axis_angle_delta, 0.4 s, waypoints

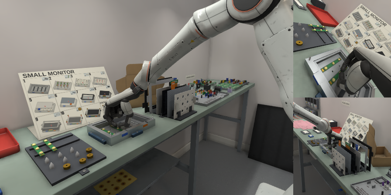R 724 10 14, 4 4 -100, 90 43 6, 0, tips 25 52 155, 26 77 157, 9 64 89, -14 61 80, -32 60 73. Base. Camera 129 449 339, 66 -71 -25, -73 -68 -2

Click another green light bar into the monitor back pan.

position: 0.9 4.9 3.0; rotation: -0.61 0.75 0.27 0.2; gripper: 1.1; thumb: 0.0 -0.9 -0.1; index: -0.1 1.2 -0.1; middle: 0.0 -0.1 0.8; ring: 0.0 -0.3 1.0; little: 0.1 -0.3 0.9
base: 0.0 0.0 0.0
